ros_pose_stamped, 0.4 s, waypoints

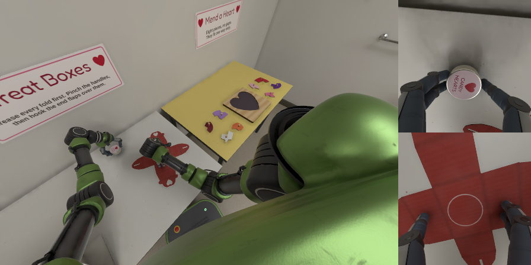R 529 -12 795, 0 0 -100, -95 32 0, 126, tips 0 -76 145, 12 74 146, -12 74 146. L 705 225 811, 0 0 -100, 26 -97 0, 53, tips 0 35 145, 12 -34 147, -12 -35 147. Base. Camera 96 -36 1570, 49 -29 -82, -51 -86 0
right_pose: {position: {x: 0.5289, y: -0.0121, z: 0.7952}, orientation: {x: 0.585, y: -0.811, z: 0.001, w: 0.001}}
right_gripper: {position: 0.1261}
right_thumb: {thumb_x: 0.0000, thumb_y: -0.0756, thumb_z: 0.1454}
right_index: {index_x: 0.0115, index_y: 0.0743, index_z: 0.1464}
right_middle: {middle_x: -0.0115, middle_y: 0.0744, middle_z: 0.1462}
left_pose: {position: {x: 0.7055, y: 0.2248, z: 0.8107}, orientation: {x: -0.992, y: -0.129, z: -0.001, w: 0.001}}
left_gripper: {position: 0.0530}
left_thumb: {thumb_x: 0.0000, thumb_y: 0.0355, thumb_z: 0.1452}
left_index: {index_x: 0.0115, index_y: -0.0344, index_z: 0.1466}
left_middle: {middle_x: -0.0115, middle_y: -0.0349, middle_z: 0.1467}
base: {forward: 0.0000, left: 0.0000, turn_left: 0.000}

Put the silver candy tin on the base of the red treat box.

right_pose: {position: {x: 0.5354, y: 0.0028, z: 0.7924}, orientation: {x: 0.452, y: -0.892, z: 0.004, w: 0.000}}
right_gripper: {position: 0.1256}
right_thumb: {thumb_x: 0.0000, thumb_y: -0.0748, thumb_z: 0.1455}
right_index: {index_x: 0.0115, index_y: 0.0717, index_z: 0.1472}
right_middle: {middle_x: -0.0115, middle_y: 0.0727, middle_z: 0.1471}
left_pose: {position: {x: 0.6889, y: 0.2059, z: 0.8147}, orientation: {x: -0.967, y: -0.255, z: 0.000, w: 0.002}}
left_gripper: {position: 0.0376}
left_thumb: {thumb_x: 0.0000, thumb_y: 0.0277, thumb_z: 0.1442}
left_index: {index_x: 0.0115, index_y: -0.0274, index_z: 0.1456}
left_middle: {middle_x: -0.0115, middle_y: -0.0269, middle_z: 0.1457}
base: {forward: -0.0001, left: 0.0001, turn_left: 0.000}
